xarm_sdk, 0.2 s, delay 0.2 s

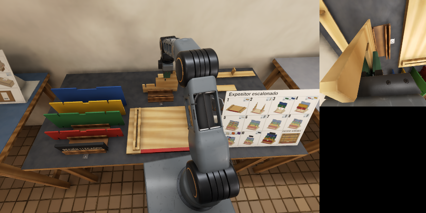R 626 11 154, 0 0 -100, -99 12 0, 6. Base. Camera 12 154 720, 57 -10 -81, -17 -99 0
arm.set_servo_cartesian([625.5, 10.7, 154.4, 179.9, -0.3, -96.6])
arm.set_gripper_position(51)
base.move(0.0, 0.0, 0.0)

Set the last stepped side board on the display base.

arm.set_servo_cartesian([617.9, 17.1, 203.1, 180.0, -0.3, -93.6])
arm.set_gripper_position(0)
